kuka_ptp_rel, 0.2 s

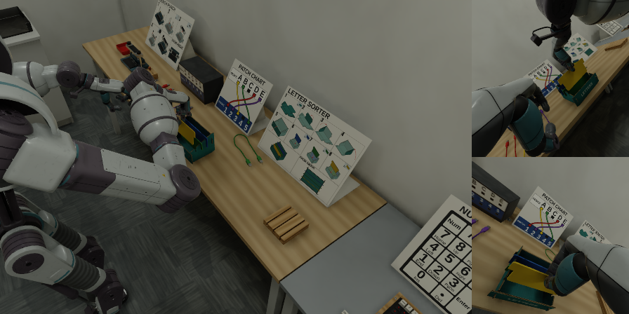R joints 52 9 -68 104 1 -109 73, 588 122 166, 4 -14 -99, 98 -20 7, 0, tips 22 47 153, 26 64 155, 9 56 79. L joints -24 51 13 130 50 -37 -2, 450 348 162, 28 -13 -95, -87 39 -31, 16, tips 24 -32 133, 25 -84 135, 9 -54 93. Torso joints 557. Base. Camera 77 -884 1052, 44 56 -70, 79 -62 0

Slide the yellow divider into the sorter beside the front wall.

R: PTP_REL {A1 -0.82, A2 -0.03, A3 -1.71, A4 -0.98, A5 -3.72, A6 0.94, A7 2.28}
L: PTP_REL {A1 -0.11, A2 0.08, A3 0.09, A4 -0.10, A5 0.22, A6 0.18, A7 -0.12}
L: GRIP(17.0)
